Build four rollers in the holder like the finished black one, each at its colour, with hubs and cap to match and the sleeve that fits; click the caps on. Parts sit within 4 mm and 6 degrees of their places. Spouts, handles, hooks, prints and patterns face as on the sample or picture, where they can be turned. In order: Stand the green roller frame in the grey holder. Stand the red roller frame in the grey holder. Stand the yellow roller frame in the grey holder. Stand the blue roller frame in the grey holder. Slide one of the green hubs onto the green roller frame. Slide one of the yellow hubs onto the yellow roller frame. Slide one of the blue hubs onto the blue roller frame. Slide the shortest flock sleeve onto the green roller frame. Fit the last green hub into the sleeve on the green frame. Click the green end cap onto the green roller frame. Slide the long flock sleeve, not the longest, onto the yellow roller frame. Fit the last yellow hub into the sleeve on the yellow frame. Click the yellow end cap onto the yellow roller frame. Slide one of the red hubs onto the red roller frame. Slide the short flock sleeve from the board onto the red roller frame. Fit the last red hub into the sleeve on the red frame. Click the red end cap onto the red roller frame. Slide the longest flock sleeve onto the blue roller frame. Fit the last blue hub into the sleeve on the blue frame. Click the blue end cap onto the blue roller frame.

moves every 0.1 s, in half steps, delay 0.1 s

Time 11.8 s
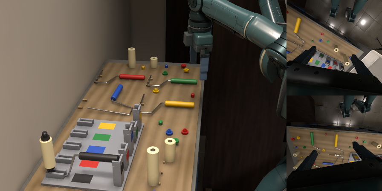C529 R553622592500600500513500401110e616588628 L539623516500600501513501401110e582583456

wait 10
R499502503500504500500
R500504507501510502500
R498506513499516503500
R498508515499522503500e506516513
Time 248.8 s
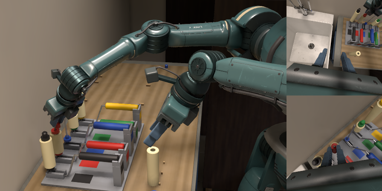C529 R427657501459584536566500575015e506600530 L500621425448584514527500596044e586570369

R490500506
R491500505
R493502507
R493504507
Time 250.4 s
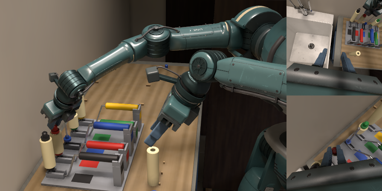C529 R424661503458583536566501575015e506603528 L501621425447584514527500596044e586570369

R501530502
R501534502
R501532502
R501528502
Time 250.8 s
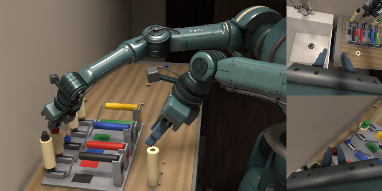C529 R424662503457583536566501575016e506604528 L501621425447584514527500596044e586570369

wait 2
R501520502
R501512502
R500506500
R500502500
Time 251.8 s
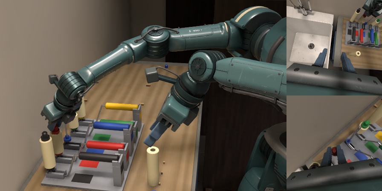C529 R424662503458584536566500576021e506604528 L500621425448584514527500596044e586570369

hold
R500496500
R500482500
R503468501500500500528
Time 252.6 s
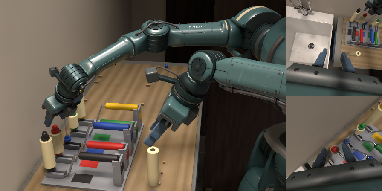C529 R427656502458584535564500577052e506600532 L500621425448584514527500596044e586570369

R587502473500482500500
R593502469500482500500
R597504467500482500500e504482533
R597504467500482500500e504480521
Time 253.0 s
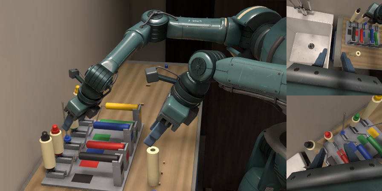C529 R444656496454584530555501584058e506596543 L500621426448584514527500596044e586570369

R598504466501482497500
R598504466501482497500
R597504467500482500500
R597504467500480500500
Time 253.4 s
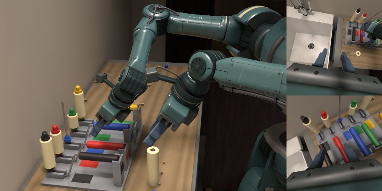C529 R465657489450584523543500590058e507592547 L500621425448584514527500596044e586570369

R598504466499480498500
R598504466499482498500
R594504466502482499500e498496466
R588504467502484499500e498496459
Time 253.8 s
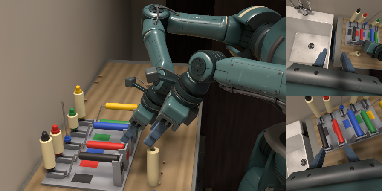C529 R486657482447584516529501596058e507592545 L500621425448584514527500596044e586570369

R571504475500488500500e500494465
R549504484499490498500e502496476
R524502493e501498490
Re499504498
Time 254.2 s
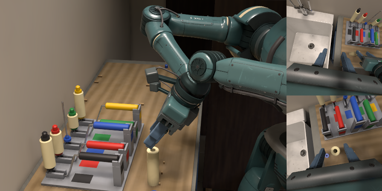C529 R501658476446583511519500598058e506591537 L501621425448584514527500596044e586570369

hold
hold
R496516500
R491532501
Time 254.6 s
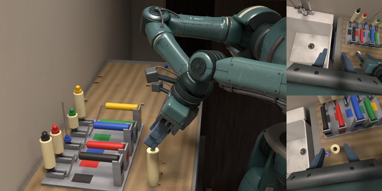C529 R502658476446584510519500598058e506591537 L500621425448584514527500596044e586570369

R491540501
R494540501
R496536500
R498528501
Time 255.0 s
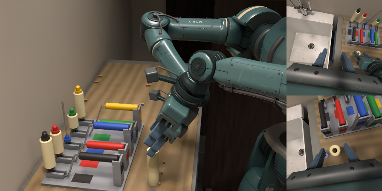C529 R500666476446584510519500598058e506596537 L500621425448584514527500596044e586570369

R500516500
hold
hold
R500500500501500502471
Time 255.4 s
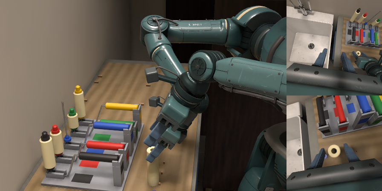C529 R500670476446584510519500598058e506598536 L500621425448584514527500596044e586570369

hold
R500500500500500500500
hold
hold
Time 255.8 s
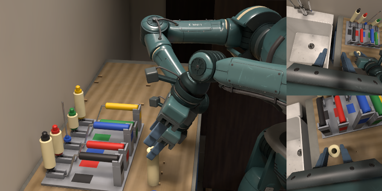C529 R500670476446583511519500598035e506598536 L500621425448584514527500596044e586570369

hold
R500496500500500500492
R500484500
R500468500
R498448501e504462510
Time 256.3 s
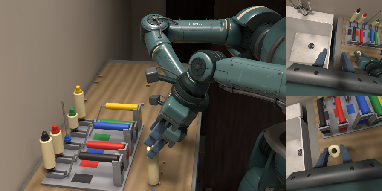C529 R500668476446583510519500598035e506598536 L500621425448584514527500596044e586570369

R493434504
R477432516
R459438530
R441446541
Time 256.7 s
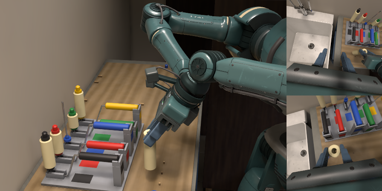C529 R497654478446584510519500598035e507590541 L501621425448584514527500596044e586570369

R430452547
R426452552
R426452552
R426452552e519484554
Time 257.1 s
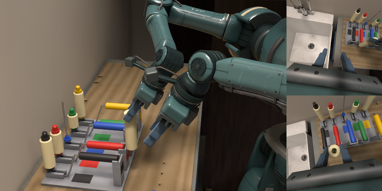C529 R482643489446584510519500598035e510585555 L500621425448584514527500596044e586570369

R426452552e520484551
R426454552
R425454550
R425452550
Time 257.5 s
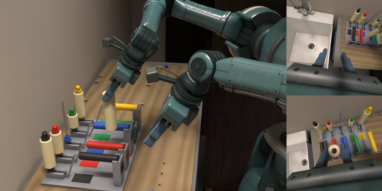C529 R466633500447584510519500598035e514583566 L500621425448584514527500596044e586570369

R428452551
R428452551
R428454551
R436460544
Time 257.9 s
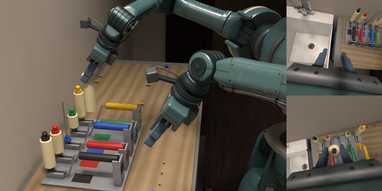C529 R451622511447584510519500598035e516582571 L501621425448584514527500596044e586570369

R448470534
R460490522
R471506513
R484508505
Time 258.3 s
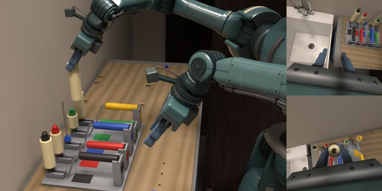C529 R440618518446584510519501598035e516582571 L501621425448584514527500596044e586570369

R496504500
hold
hold
R480502503e495496489
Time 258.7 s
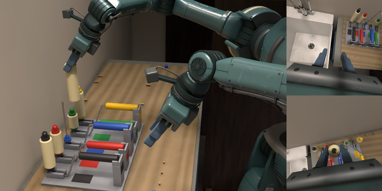C529 R439619519446584510519500598035e516582570 L501621425448584514527500596044e586570369

R462502507e493496481
R453504508
R455510507
R469524503
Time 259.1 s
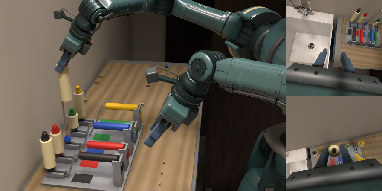C529 R431620520446584510519500598035e514582567 L500621425448584514527500596044e586570369

R487540501
R497564502
R499582503
R500594500
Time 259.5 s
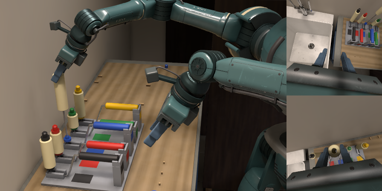C529 R428630521446584510519500598035e513586565 L501621425448584514527500596044e586570369

R500596500
R500588500
R500574500e496524498
R500554500e499514498
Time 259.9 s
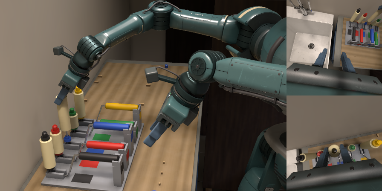C529 R428650521446584510519500598035e511594566 L500621425448584514527500596044e586570369

R502536499
R502528499
R502528499
R500534500
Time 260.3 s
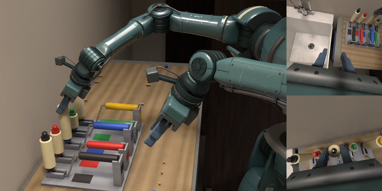C529 R428657521446583510519500598035e511597565 L501621425448584514527500596044e586570369

R498536501
hold
R499534503
hold
hold
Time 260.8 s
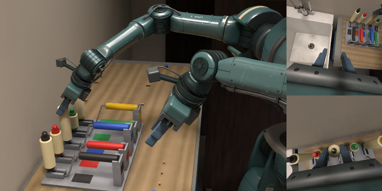C529 R428658520444582510519500598035e511598565 L501621425447584514527500596044e586570369

R499526503
R499518503
R499510503
R502502503500500496515
hold
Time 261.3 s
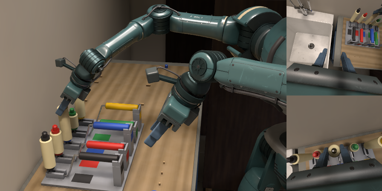C529 R428658520445583510519500598035e511598565 L501621425448584514527500596044e586570369

hold
R500498500
R500494500
R500480500
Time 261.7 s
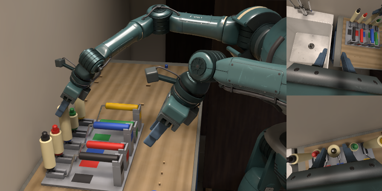C529 R428658521446584510519500598050e511598565 L501621425448584514527500596044e586570369

R500464500
R499452498
R504452495500500500496
R516470488
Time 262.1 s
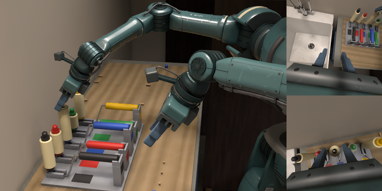C529 R428651521446584510519500598050e511595566 L500621425448584514527500596044e586570369

R530496477
R549514461
R565524446e499494494
R573528439
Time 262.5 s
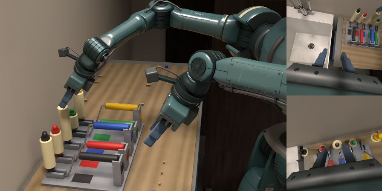C529 R434649515446584510519500598046e512594566 L500621426448584514527500596044e586570369

R576528437
R577532439
R578532436
R578530436
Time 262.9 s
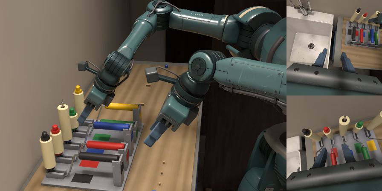C529 R450655502446584510519500598046e510594563 L500621425448584514527500596044e586570369

R578528436e487504456
R576530437e488502449
R576530437
R579530438
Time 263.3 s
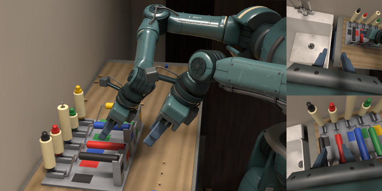C529 R467661488446583510519500598046e508595553 L500621425448584514527500596044e586570369

R579530438
R576530437
R576530437
R577528439
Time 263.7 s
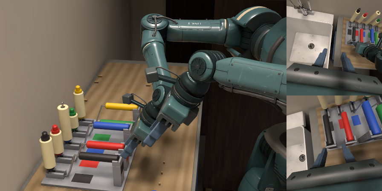C529 R484668474446583510519500598046e506599539 L500621425448584514527500596044e586570369

R574528441
R561534451e510524433
R544540464e511526449
R525544480e509528469
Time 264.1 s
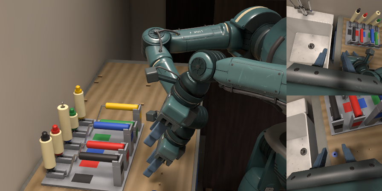C529 R499674462446583511519500598046e507605523 L500621425448584514527500596044e586570369

R509540492e505522485
R502524499
hold
R500500500
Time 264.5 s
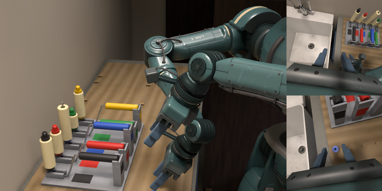C529 R502682459446583511519500598046e508610519 L500622425448584514527500596044e586570369

hold
R500502500
R496514500
R491530501
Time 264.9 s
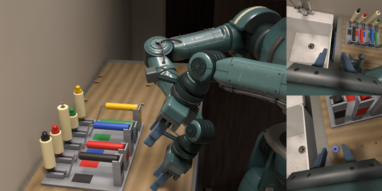C529 R502683459446583510519500598046e508610519 L500621425448584514527500596044e586570369

R491538501
R491540501
R496534500
R498528501
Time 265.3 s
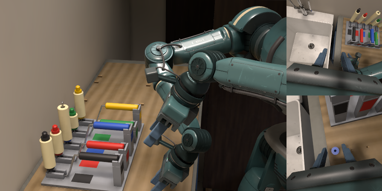C529 R500691459446583511519500598046e509614518 L500621425448584514527500596044e586570369

R500514500498500501500
hold
hold
R500500500500500500460
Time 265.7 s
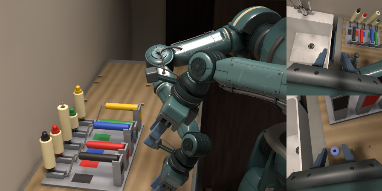C529 R500693459446583510519500598046e509616518 L500621425448584514527500596044e586570369

R500500500500500500460
R500500500500500500460
R500500500500500500465
hold
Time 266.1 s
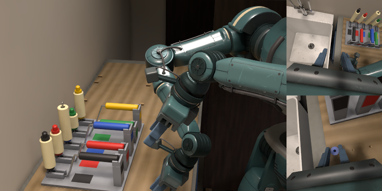C529 R500693459446583510519500598025e509616518 L500621425448584514527500596044e586570369

hold
R500498500
R500484500
R498468501
R491460508
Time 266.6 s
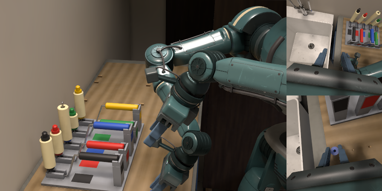C529 R500691459446583510519501598024e509615518 L500621425448584514527500596044e586570369

R483456518
R466448533
R452440544e486448558
R444434551
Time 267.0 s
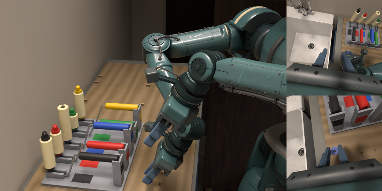C529 R495680464446583510519501598024e507609524 L500621425448584515527500596044e586570369

R442432552
R441432553
R441436553
R442438554
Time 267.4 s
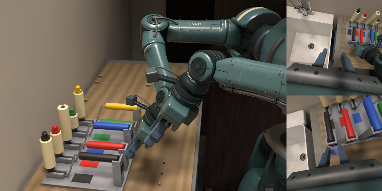C529 R482666476446584510519501598024e506599539 L500621425448584514527500596044e586570369

R438440556
R435444559
R434448561e515476554
R433454562e516476549
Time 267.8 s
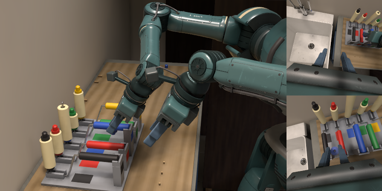C529 R469653488446584510519501598024e508592554 L500621425448584514527500596044e586570369

R431460563
R427468565
R426472566
R425478569
